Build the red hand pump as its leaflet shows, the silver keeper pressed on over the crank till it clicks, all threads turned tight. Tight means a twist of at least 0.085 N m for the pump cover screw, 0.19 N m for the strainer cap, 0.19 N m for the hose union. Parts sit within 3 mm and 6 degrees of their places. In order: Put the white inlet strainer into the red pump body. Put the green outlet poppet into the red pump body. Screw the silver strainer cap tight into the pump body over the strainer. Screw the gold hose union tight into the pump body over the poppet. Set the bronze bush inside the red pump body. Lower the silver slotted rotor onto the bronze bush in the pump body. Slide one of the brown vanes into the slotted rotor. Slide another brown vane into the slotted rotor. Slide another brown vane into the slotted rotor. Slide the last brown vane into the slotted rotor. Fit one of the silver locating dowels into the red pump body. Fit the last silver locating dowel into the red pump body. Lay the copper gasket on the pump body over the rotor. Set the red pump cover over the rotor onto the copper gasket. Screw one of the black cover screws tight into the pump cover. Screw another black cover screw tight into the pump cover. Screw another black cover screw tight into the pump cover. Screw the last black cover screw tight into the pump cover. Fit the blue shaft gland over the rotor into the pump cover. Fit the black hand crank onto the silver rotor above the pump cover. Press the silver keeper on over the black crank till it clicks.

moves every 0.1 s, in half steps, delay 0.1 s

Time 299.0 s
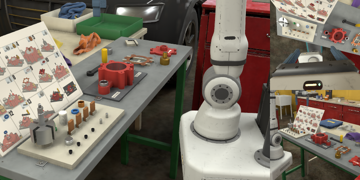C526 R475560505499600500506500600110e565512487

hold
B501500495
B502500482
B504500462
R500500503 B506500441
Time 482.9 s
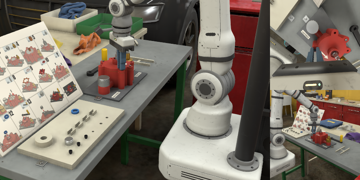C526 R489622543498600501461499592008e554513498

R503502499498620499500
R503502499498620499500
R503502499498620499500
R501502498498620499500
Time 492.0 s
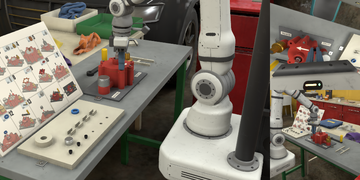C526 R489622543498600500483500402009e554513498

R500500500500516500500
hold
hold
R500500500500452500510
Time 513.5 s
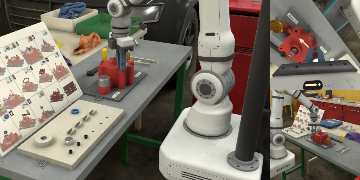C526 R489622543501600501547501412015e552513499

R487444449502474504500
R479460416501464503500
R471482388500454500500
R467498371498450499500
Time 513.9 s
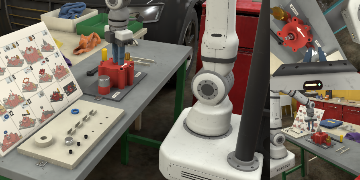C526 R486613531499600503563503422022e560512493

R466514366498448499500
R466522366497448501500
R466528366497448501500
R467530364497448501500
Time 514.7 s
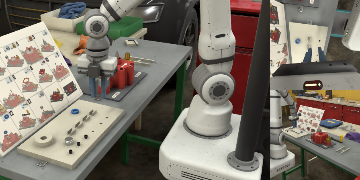C526 R473622478498600502599502484022e552513490

R473542384497454501500
R476542403497460501500
R484540431497472501500
R490538459498482499500
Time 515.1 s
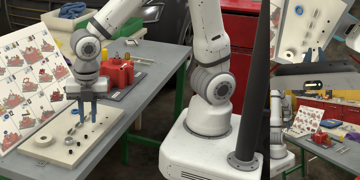C526 R467630456497600501599503515022e540516482

R494526482500490500500
hold
R500500500499500502500
hold
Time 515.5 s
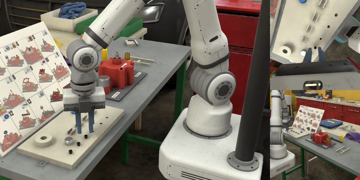C526 R466634452497600501598502521022e534518479

hold
R500510500498500499500
R501522498498500496500
R500526500
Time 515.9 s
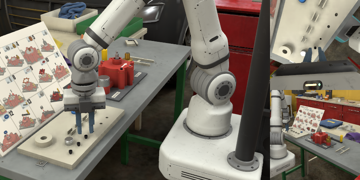C526 R466635452497600500598503520022e534518479

R500522500
R502512501
hold
hold
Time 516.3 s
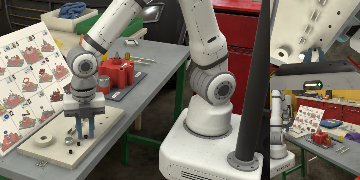C526 R466639452499600500598501520022e531519478

hold
R500500500500500500478
hold
hold
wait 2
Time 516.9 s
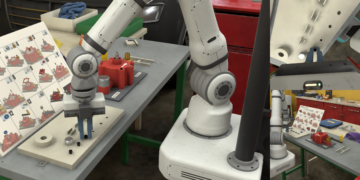C526 R466639452499600500598501520009e531519478

hold
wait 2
R500478500
R501458503500498500500
R503454525499484502500
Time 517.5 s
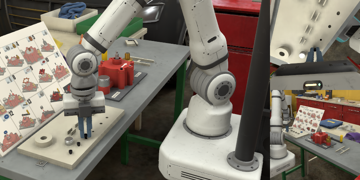C526 R466637452499600500598501520009e532519478

R506466551500466500500
R507474575500446500500
R507474587500432500500
R508474592502426501500
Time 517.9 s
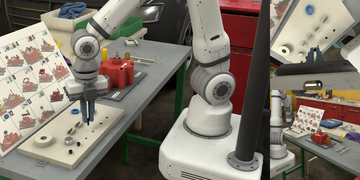C526 R468630463498600499589502546009e539516483

R509472595503424499500
R510472593503422499500
R508472592502422501500
R508472592502422501500
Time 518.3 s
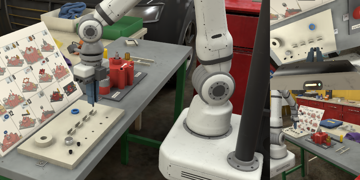C526 R469624482498600498553502585009e546514489

R507470594503424499500
R507470594503424499500
R507470594503422499500
R510470593502422501500
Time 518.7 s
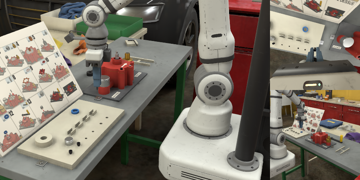C526 R471618501498600498502502600009e551513492

R510470593502422501500
R507472594503424499500
R507474594503424499500
R506474596503424499500
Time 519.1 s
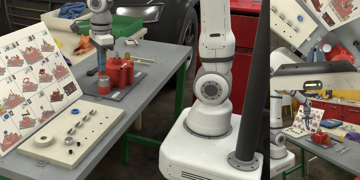C526 R473613520499600498451501587009e553513494

R509476595502422501500
R509478595503422499500
R508482597503422499500
R508484597503424499500
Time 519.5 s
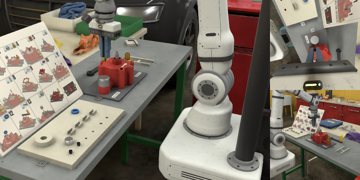C526 R475608539499600499413500549009e551513498

R508488597502424501500
R510498598500422500500
R509510595501422498500
R508530585503424499500
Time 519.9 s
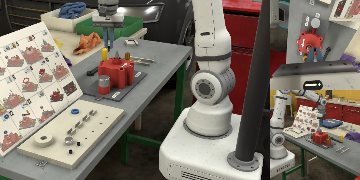C526 R477606558500600499400499498009e546515505

R508544571502430501500
R505552545502444501500
R501548524502462501500
R501530506502480501500
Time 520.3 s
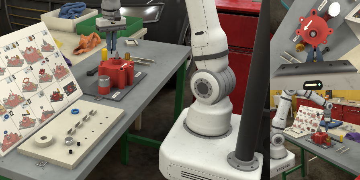C526 R478615571500600500411500455009e540518513

R502510501
R500500500
hold
hold
R500502500
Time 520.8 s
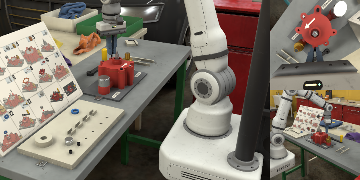C526 R478618571499600501413500451009e539518514

R500504500
R500508500
R500510500
R500512500
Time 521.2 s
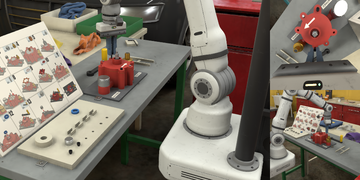C526 R478619571499600500413500451009e539519515

R500512500
R500512500
R500512500
R500510500
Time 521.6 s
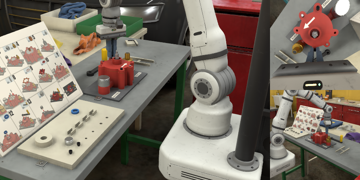C526 R478621571499600500413500451009e538519515

hold
hold
R501502498498546499500
R501502498498590499500
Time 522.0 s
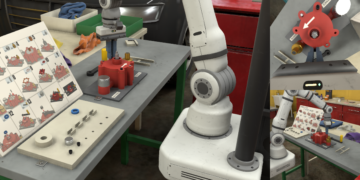C526 R478622571499600501412499452008e537519516

R501502498498616499500
R503502499500618500500
R503502499500620500500
R503502499498620499500
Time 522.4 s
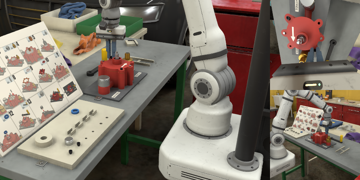C526 R478622571499600500404499528008e537519516

R503502499498620499500
R503502499498620499500
R503502499498618499500
R503502499498618499500
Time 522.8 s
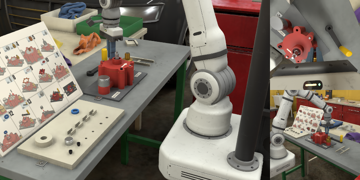C526 R477622572498600500456499590008e537519516

R503502499498620499500
R504502498498620499500
R504502498498620499500
R504502498498618499500
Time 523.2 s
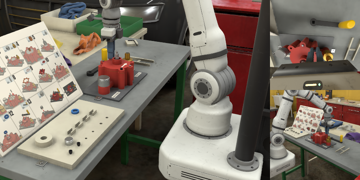C526 R477622572498600500536501593008e538519516

R502502497498618499500
R502502497498620499500
R502502497497620501500
R502502497499620502500
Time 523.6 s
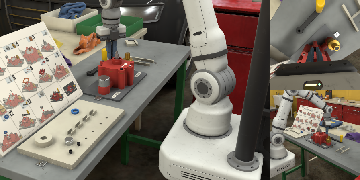C526 R477622572498600501593501537008e538519516

R502502497499620502500
R502502497498618499500
R502502497497618501500
R501502498497620501500
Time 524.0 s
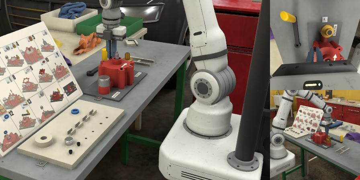C526 R478622572498600501590502457008e538519516

R501502498497620501500
R501502498498620499500
R501502498500620500500
R501502498500618500500
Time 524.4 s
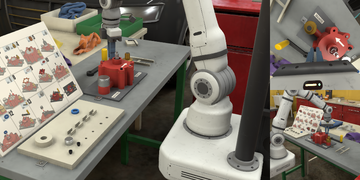C526 R478622572499600501530501404008e538519516

R501502498500618500500
R501502498498612499500
R501502498498574499500
R501502498500532500500
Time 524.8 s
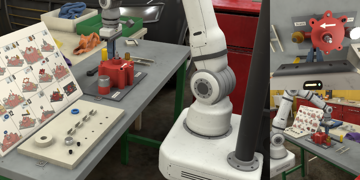C526 R478622572500600501454500411008e537519516

hold
hold
R500500500
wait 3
R500500500500454500510
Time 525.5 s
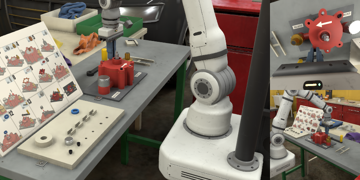C526 R478622572499600501448501414008e537519516

R500500500500406500508
R501500498500382500500
R500500500500380500500
R500498500500380500500
